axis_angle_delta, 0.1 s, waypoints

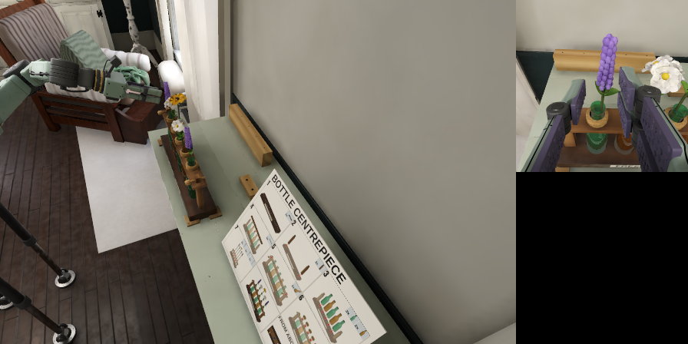R 738 47 274, 92 -1 -40, 1 -100 4, 33. Base. Camera 663 -871 781, 34 63 -70, 91 -41 6

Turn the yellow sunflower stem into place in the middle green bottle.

position: -2.1 0.0 1.9; rotation: 0.29 0.87 0.40 0.5; gripper: 7.0
base: 0.0 0.0 0.0
